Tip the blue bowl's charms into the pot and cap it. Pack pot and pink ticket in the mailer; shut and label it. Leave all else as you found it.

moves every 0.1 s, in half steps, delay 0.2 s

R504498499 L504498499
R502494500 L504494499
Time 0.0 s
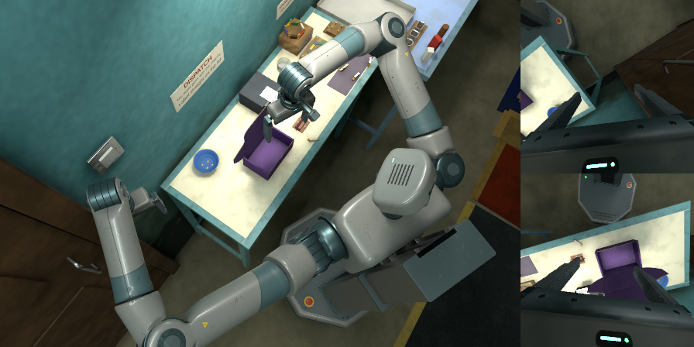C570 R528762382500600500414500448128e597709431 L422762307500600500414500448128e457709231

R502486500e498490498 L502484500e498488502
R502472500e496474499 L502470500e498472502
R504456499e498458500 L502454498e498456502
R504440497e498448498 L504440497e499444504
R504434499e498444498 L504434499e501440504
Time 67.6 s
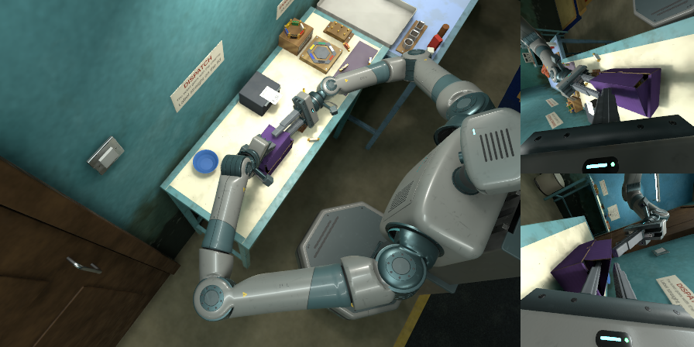C570 R521786386430512430460412525029e650772457 L518780377541571558459571442000e481735253

R519500510530480477500
R530494526525486483500
R542486544512494491500
R552478561500502500500
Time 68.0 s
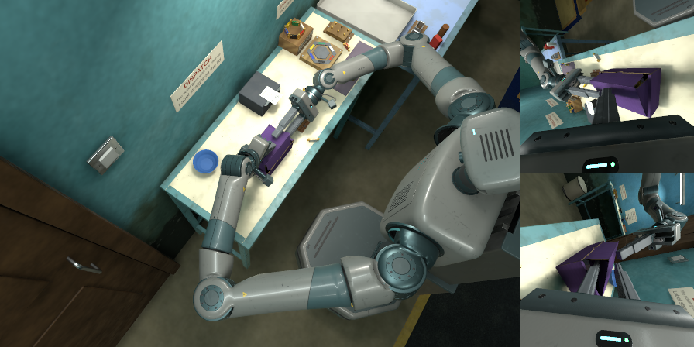C570 R523786385439529426450414508036e644761463 L518780377541570558459571442000e481735253

R551478575489506506513e578498502 L502508500
R541486589483508506500 L502528500
R525494599480508502500 L502546500
R512502606478508501500 L500558498
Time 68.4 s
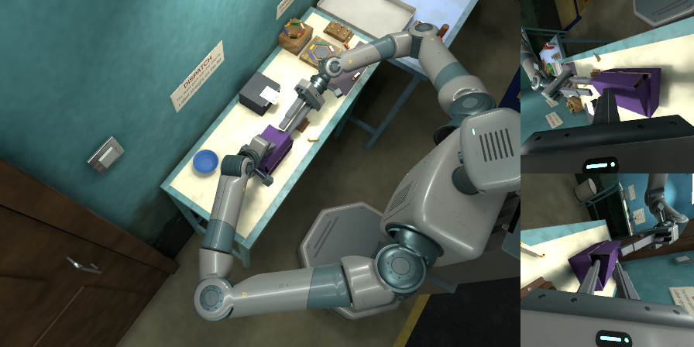C570 R530784394441533427447415505037e652756466 L518780377541570558459571443000e481735253

R502504608477508499500 L500554498
R498506607478508501500 L500546498
R494506606478508501500 L494520499
R492508606477508499500 L482490500
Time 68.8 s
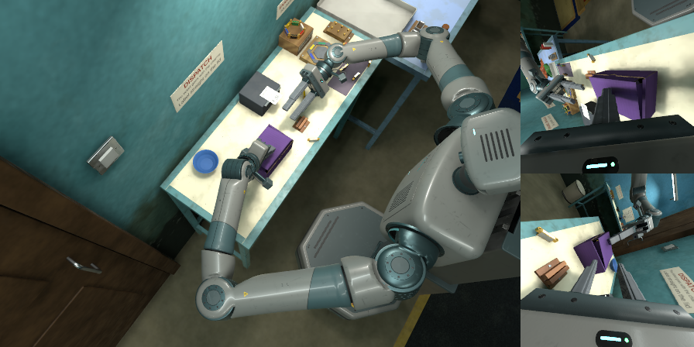C570 R533784413437523426448416518049e660759464 L518789377541570558459571442000e483741253

R488506601479508498500 L468464503
R490506590482506500500 L458446503
R491504565488504501500e475506497 L456440503
R496502538e482502500 L460442502
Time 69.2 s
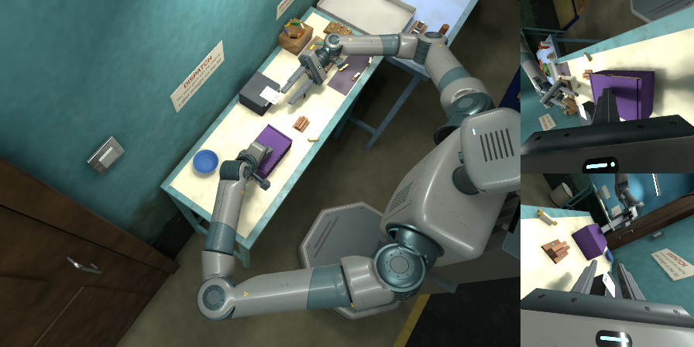C570 R532785428434515426449419529049e659763462 L516789377541570558459571442000e482741253

R499498515 L470456502
L484474499
R502496500500502500500
hold
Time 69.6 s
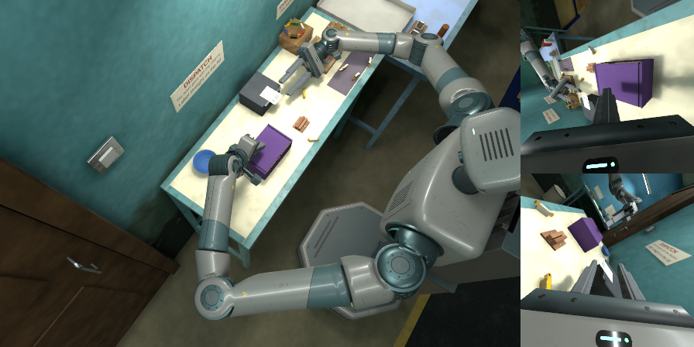C570 R530786437433511427449421535049e656763462 L509781378541571558459571442000e481736254

R502498498
hold
hold
L502498498
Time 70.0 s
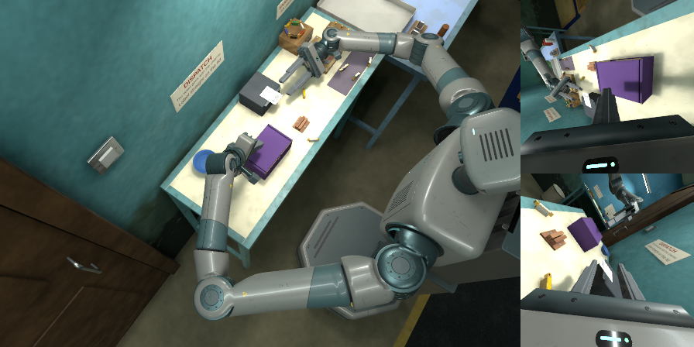C570 R531786437432511427450421535049e657763462 L508779378541571558459571442000e481736254

R500498498
R499498496 L499498496
hold
hold
R500498498
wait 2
R488500484
R477502470
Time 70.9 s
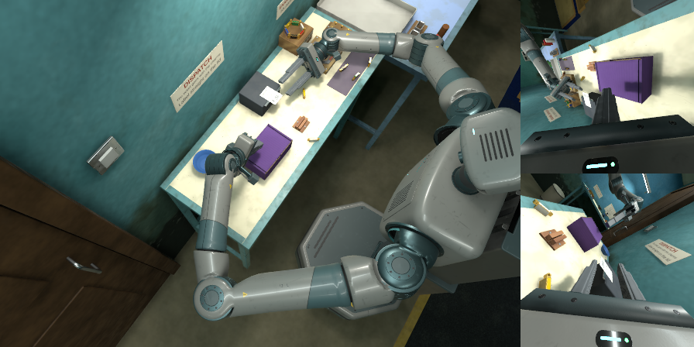C570 R530786437432511427450421535049e656764462 L508779378541571558459571442000e481736254

R467504458
R462504457500500500500 L502498498
R466504462
R473502467
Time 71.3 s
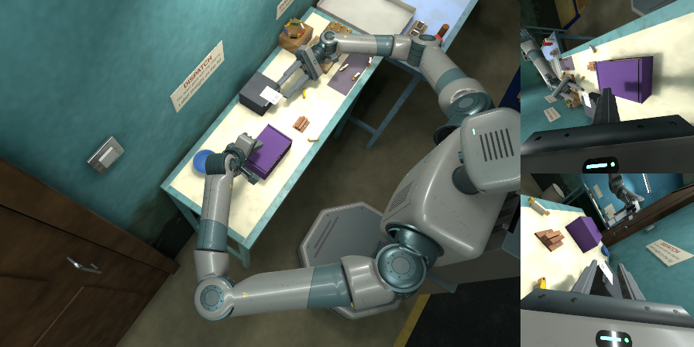C570 R526787433432511427450421535049e653766461 L508779378541571558459571442000e481736254

hold
R493500487
hold
hold
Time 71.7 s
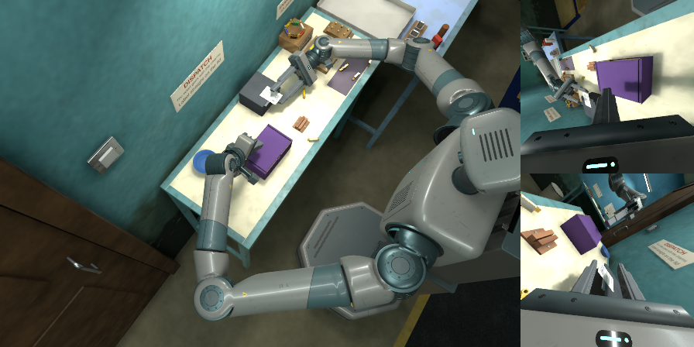C570 R522787429432511427450421535049e651767460 L508779378541571558459571442000e481736254

hold
R502498498500500500460
R502498498500500500460
R498496502500500500469
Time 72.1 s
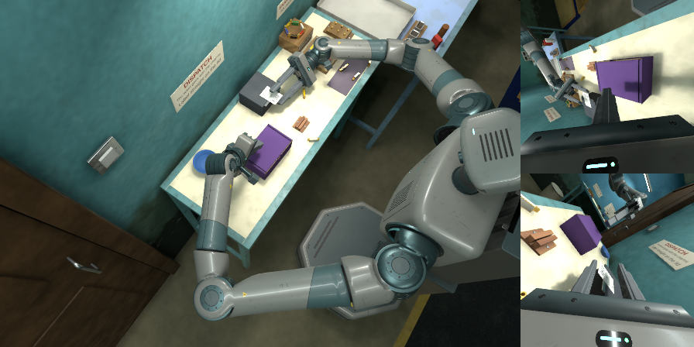C570 R522788428432511427450421535045e650767460 L508779378541571558459571442000e481736254

R495500503
hold
hold
hold
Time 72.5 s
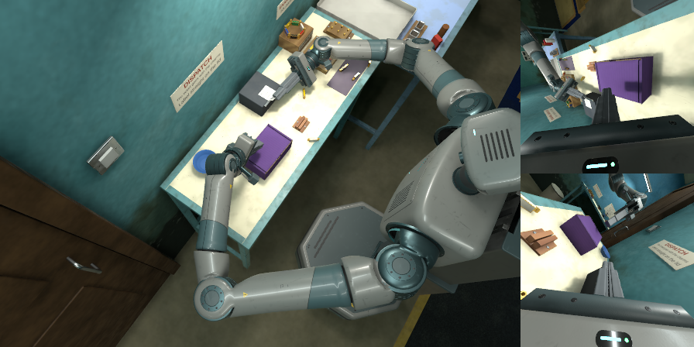C570 R522788428433511427449421535000e650767460 L507779378541571558459571442000e481736254

hold
hold
hold
R500480500
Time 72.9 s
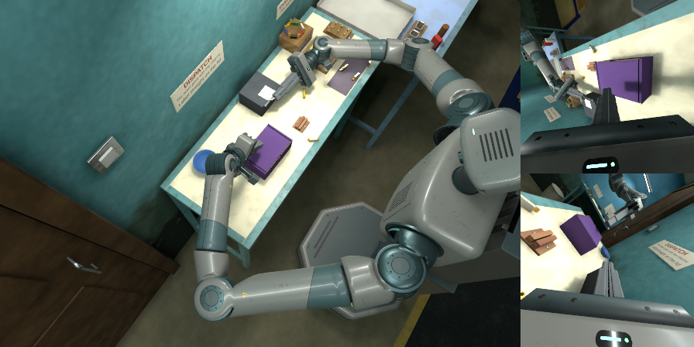C570 R522787428433511427449421535000e650767460 L508779378541571558459571442000e481736254

R500462500
R498444498
R498438492500502502500
R499438465503502504500e506476511
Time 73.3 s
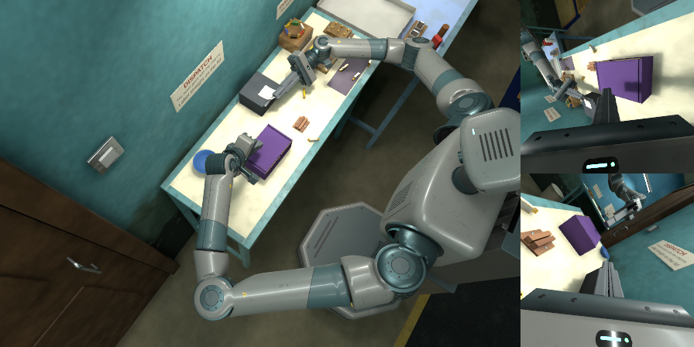C570 R522785428433511427449421535000e650766461 L508779378541571558459571442000e481736254

R499446435506502507500e510482508
R498464402506502509500e506496501
R496484384506502511500e503512493
R496500376507502513500
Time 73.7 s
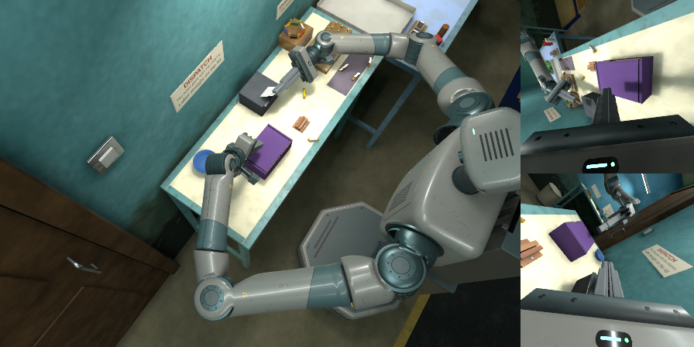C570 R521776424432511428451420534000e652762463 L508779378541571558459571442000e481735254

R496512374509502512500
R496516374509502512500
R494520375509502512500
R495520376506502511500
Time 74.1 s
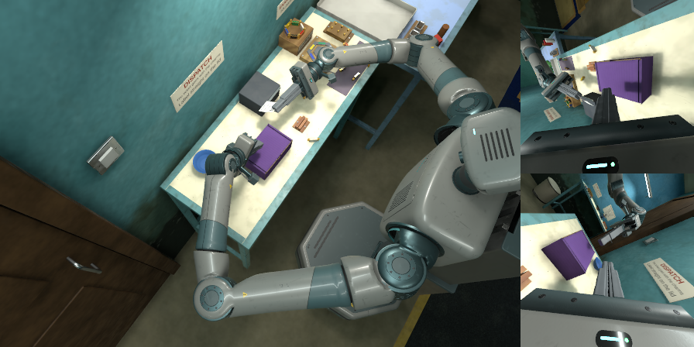C570 R520775403430509429457415531000e651766461 L508779378541571558459571442000e481735254

R493518379506502511500
R496514395506502509500
R496508415506502507500e462504496
R499504447e472496502
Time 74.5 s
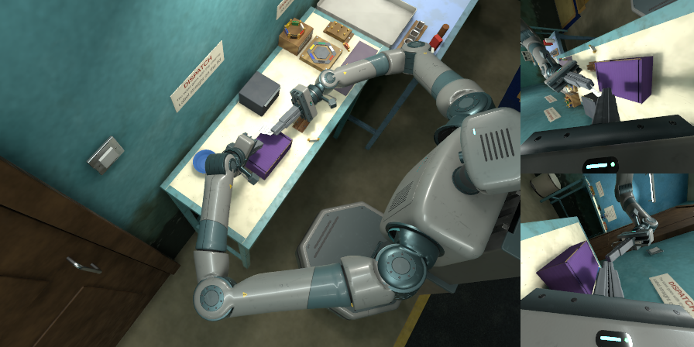C570 R519779383429508430463412528000e647771458 L508779378541571558459571442000e481735254

hold
R502500489
hold
hold
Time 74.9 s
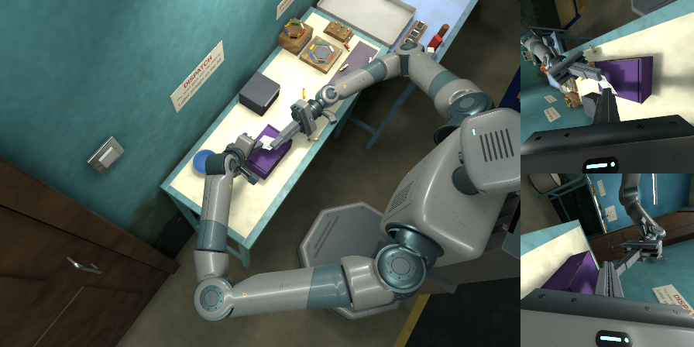C570 R518780375428507431465410527000e643770458 L508779378541571558459571442000e481736254

hold
R502508498 L504510509500502500500
R502518498 L508522521
R502528498502502500500 L511534532500504500500
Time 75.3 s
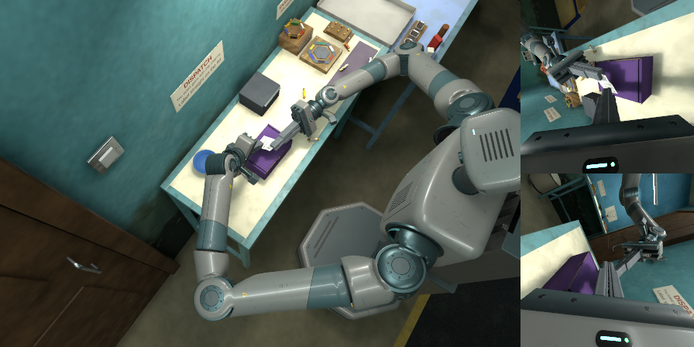C570 R518780375428508431465410527000e643770458 L508779378541571558459571442000e481736254

R500532498 L512538536500504502500
R500530498502502500500 L511536532
R502528498 L510534527500502502500
R502518498 L508530517
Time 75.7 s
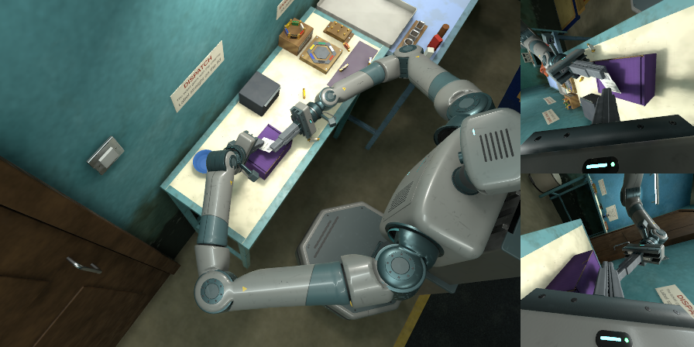C570 R518785374428508432465410526000e644774456 L509784383542571557458571443000e481739260

R502510498 L506528507
L502524502
L502520500
L502514498
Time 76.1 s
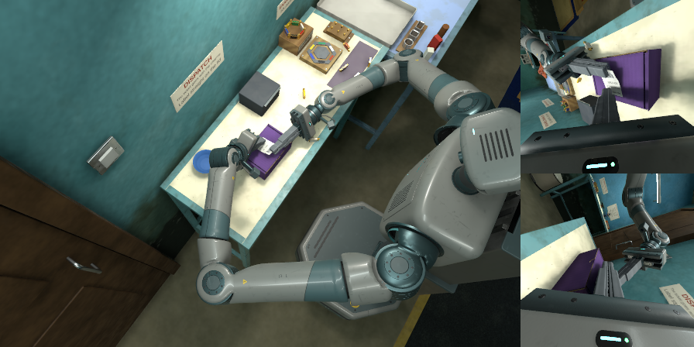C570 R518788374427508432465410526000e645776454 L510790386542571557457571444000e482742262

R502498498500500500510
R502498498500500500508
hold
hold
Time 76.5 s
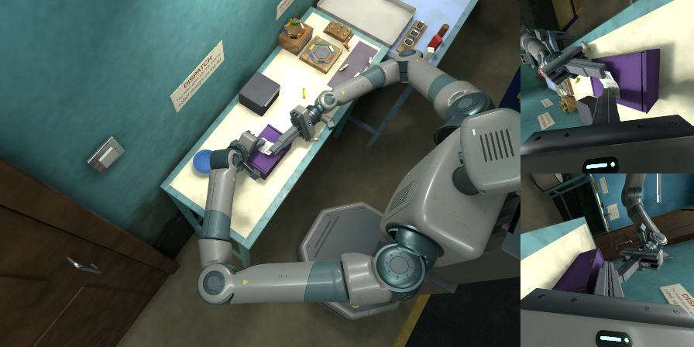C570 R518788374427508432465410526001e645776454 L510791386542570557457571444000e482743262

R505498503
R520496516
R538492533
R553484548
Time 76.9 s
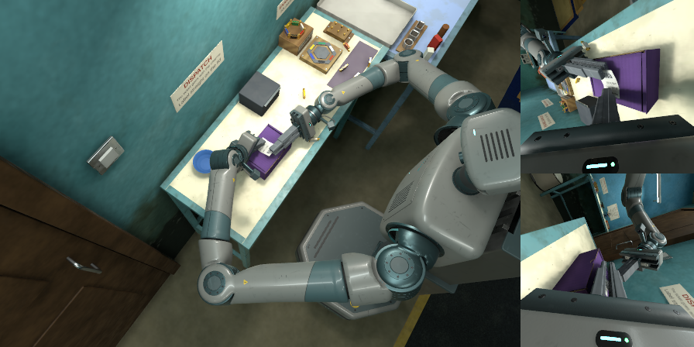C570 R518788374427508432465410526007e645776454 L510791386542570557457571444000e482743262

R565474558 L502504498
R571452565e585456523 L504494497e497490505
R576436568e585442527 L507484494
R568432561e575440525 L519480486
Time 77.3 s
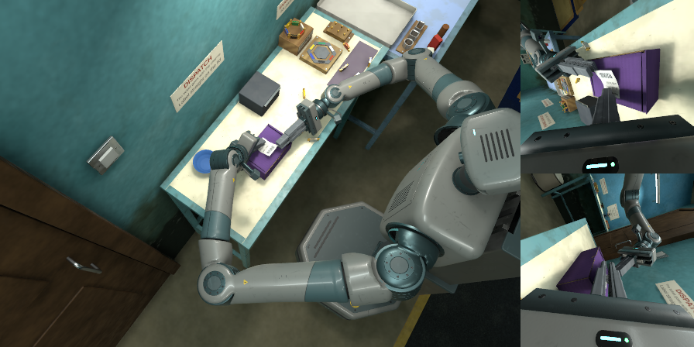C570 R525786381427509432465410526007e654774456 L510791386542570557457571444000e482743262

R555442548e561454518 L528482478
R536460525e537474509 L530494475
R517480511500500500500e517490503 L525506481
L516516488
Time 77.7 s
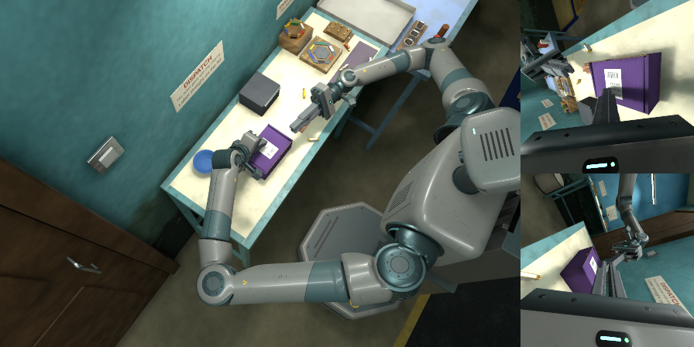C570 R536777391427509432465410526007e667765460 L512789384542571557457571444000e482741261

L509518492
L509504492
L514486489
L525484481
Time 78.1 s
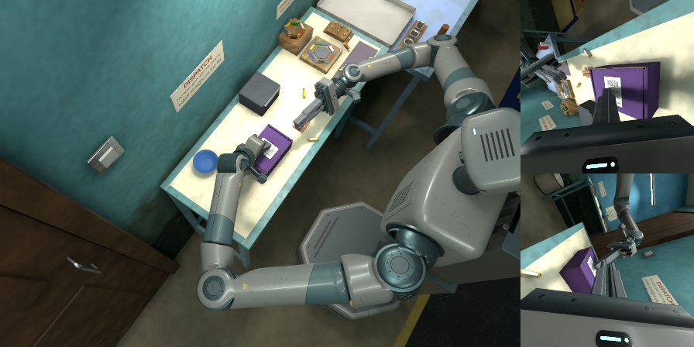C570 R538774393427509432465410526007e669763460 L515791382542571557457571444000e482742259

L530492475
L526508478
L516520487
L507518494
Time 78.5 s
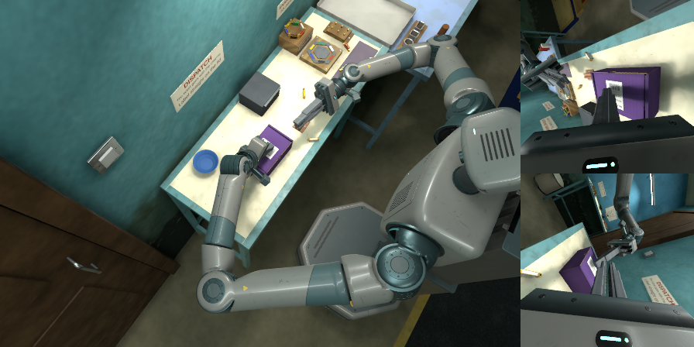C570 R538774393427509432465410526007e669763460 L518790380542571557457571444000e482741257

hold
R502498500
hold
hold
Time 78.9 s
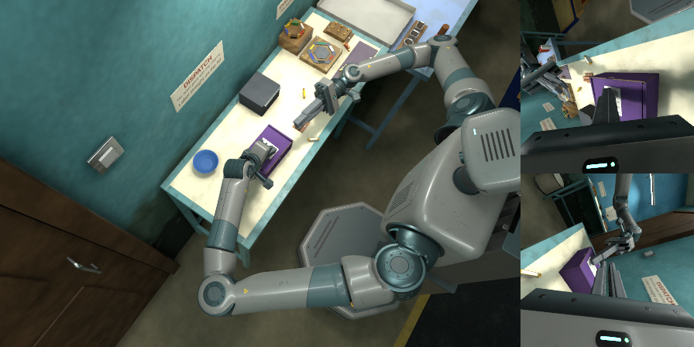C570 R538774393427509432465410526007e669763460 L520792378542570557457571444000e483742255

hold
R511488512 L502486498
R522478528500500500540 L501464494
R533466540500500500540 L497442478
R541462540500500500540 L491428459500500500540
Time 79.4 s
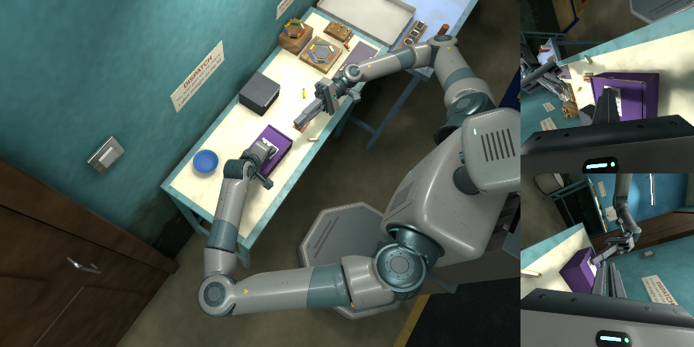C570 R539774394427509432465410526007e671762461 L520791378542571557457571444000e483742255

R543458538500500500540 L486424433500500500540e499456439
R544456536500500500530 L478422413500500500540e504448422
R541456532 L475426399500502500540
R538460527 L474430397500502500540
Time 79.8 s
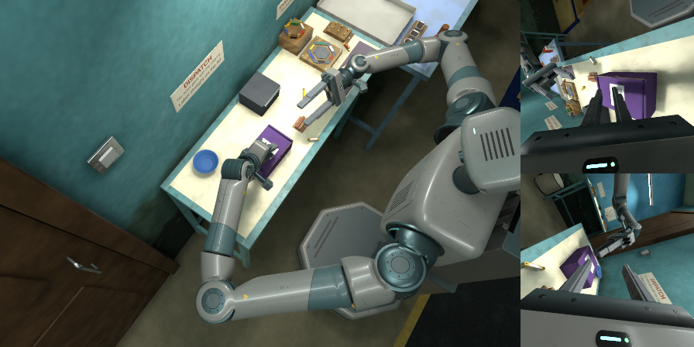C570 R545768401427509432465410526090e679756462 L518780372542571557457571444049e482735247

R526470517 L479442410500502500513
L483456430
L491474457
R502498500
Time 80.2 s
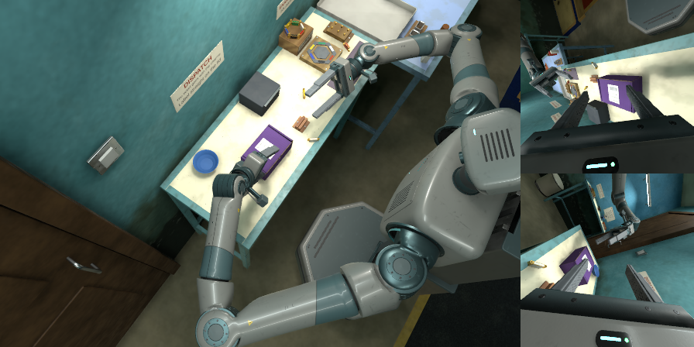C570 R550762405427509432464410526090e684751462 L514770356542571557457571444090e485729232

hold
hold
hold
hold
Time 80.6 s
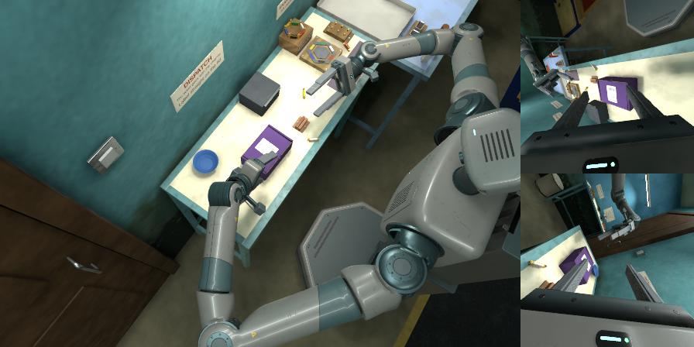C570 R551762406427509432465410526090e684751462 L513768353542571556457571444090e486728230

hold
hold
hold
hold
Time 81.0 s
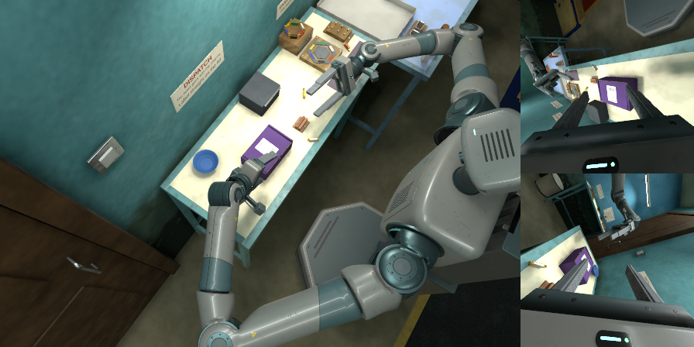C570 R551762405427509432465410526090e684751462 L513768352542571556457571444090e486728230

hold
hold
hold
hold
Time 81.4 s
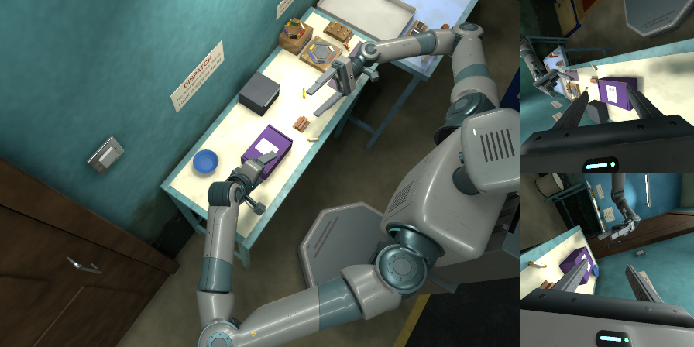C570 R551762405427509432465410526090e684751462 L513768352542571556457571444090e486728230

done
